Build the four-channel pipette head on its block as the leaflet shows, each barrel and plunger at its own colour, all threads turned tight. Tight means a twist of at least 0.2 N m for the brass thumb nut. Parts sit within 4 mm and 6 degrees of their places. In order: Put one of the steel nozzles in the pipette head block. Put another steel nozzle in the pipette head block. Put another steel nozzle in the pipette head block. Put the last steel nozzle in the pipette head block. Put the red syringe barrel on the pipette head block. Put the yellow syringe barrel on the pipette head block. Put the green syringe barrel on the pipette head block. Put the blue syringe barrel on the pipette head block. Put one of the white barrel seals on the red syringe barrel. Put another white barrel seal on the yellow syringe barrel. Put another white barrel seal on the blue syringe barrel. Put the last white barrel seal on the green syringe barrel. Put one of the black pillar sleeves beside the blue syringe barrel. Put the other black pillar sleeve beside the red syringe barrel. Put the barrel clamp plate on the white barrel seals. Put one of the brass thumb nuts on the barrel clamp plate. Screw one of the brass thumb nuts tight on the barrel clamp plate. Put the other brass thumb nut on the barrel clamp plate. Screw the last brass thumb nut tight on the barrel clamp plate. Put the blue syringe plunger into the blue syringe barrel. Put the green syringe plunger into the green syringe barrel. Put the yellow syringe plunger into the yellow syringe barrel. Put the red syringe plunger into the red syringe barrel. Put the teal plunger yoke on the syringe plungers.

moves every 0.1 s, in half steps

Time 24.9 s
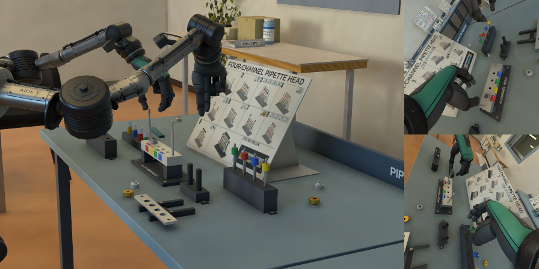C515 R504586637500600499508501600032t515523624i524571625m506571625r490540566l478539560e449567560 L470593696500600501405500531032t515477625i524430625m506429626r491460565l478461560e374574731

L498432528502490501500
L492450556500482500500
L485478585498474499500e467484529
L467508595498470499500
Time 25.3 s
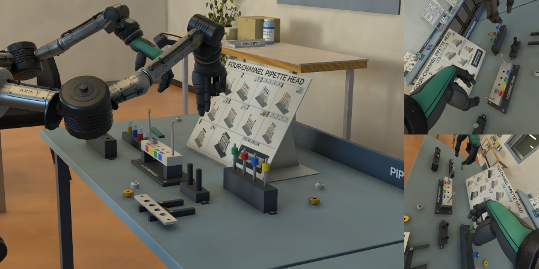C515 R504586637500600500508500600032t515523624i524571625m506571625r490540566l478539560e449568560 L469583704500600501402500522032t515477625i524430625m506429626r491460565l478461560e372569734

L444532582500470500500
L427550563500472500500
L418556553500474500500
L416558549500476500500
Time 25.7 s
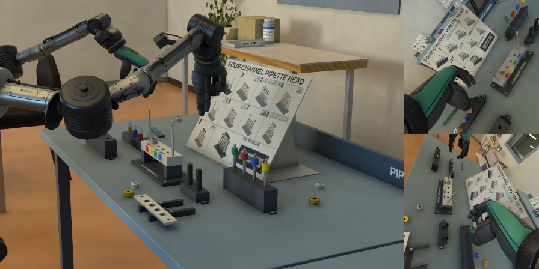C515 R504586637500600500508500600032t515523624i524571625m506571625r490540566l478539560e449568560 L455592722500600501400500499032t515477625i524430625m506429626r491460565l478461560e354573742

L416558547500476500500
L416560547499476502500
L419558546499476502500
L428554542500478500500
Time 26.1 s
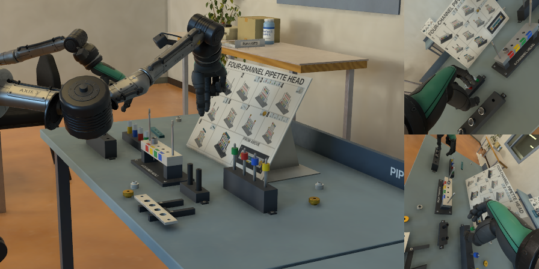C515 R504586637500600500508500600032t515523624i524571625m506571625r490540566l478539560e449568560 L437604732501600501402501481032t515477625i524430625m506429626r491460565l478461560e332573746

L441550532500482500500
L461550522500488500500
L482552511
L496548505
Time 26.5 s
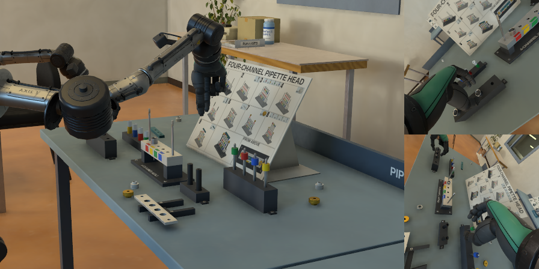C515 R504586637500600500508500600032t515523624i524571625m506571625r490540566l478539560e449568560 L428615736501600501404501472032t515477625i524430625m506429626r491460565l478461560e321571746

L500538500
L501524498
hold
L500502500
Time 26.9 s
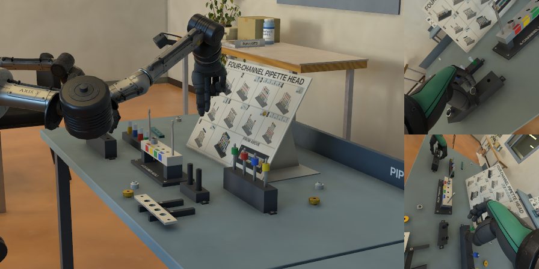C515 R504586637500600499508501600032t515523624i524571625m506571625r490540566l478539560e449568560 L428621737501600501404501472032t515477625i524430625m506429626r491460565l478461560e321572746

hold
hold
Lt500494500i500505500m500506500
hold
Lt500495500i500505500m500506500
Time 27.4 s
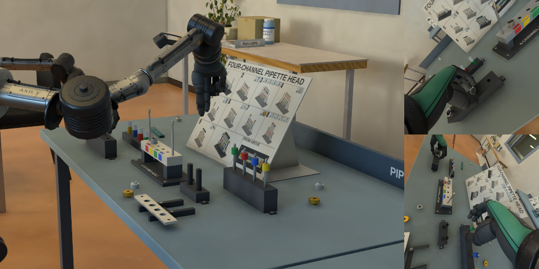C515 R504586637500600499508501600032t515523624i524571625m506571625r490540566l478539560e449568560 L428621737501600501404501472024t515473625i524434626m506434626r491460565l478461560e321572746

Lt500495500i500505500m500506500
Lt500496500i500505500m500506500
Lt500495500i500506500m500506500
Lt500500499i500506500m500501500
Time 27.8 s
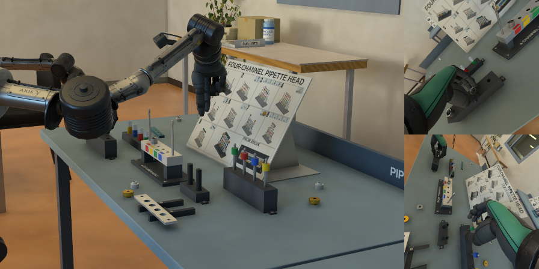C515 R504586637500600500508501600032t515523624i524571625m506571625r490540566l478539560e449568560 L428621737501600501404501472014t515469625i524440626m506440626r491460565l478461560e321572746

Lt500498500i500502500m500502499
Lt500493498i499502499m500504498l501500499
Li499501499r499499498l501500497
Lr500500497
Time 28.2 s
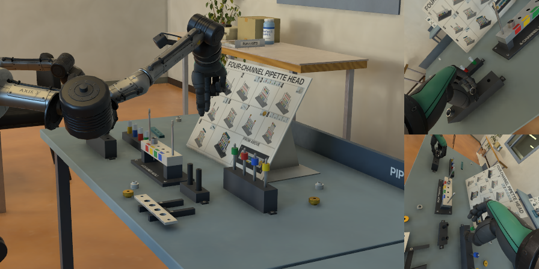C515 R504586637500600500508501600032t515523624i524571625m506571625r490540566l478539560e449568560 L428621737501600501404501472013t515469625i523440626m506440626r490460564l479461558e321572746

Li500503499r500500497l500500497
Lr500499498
hold
hold
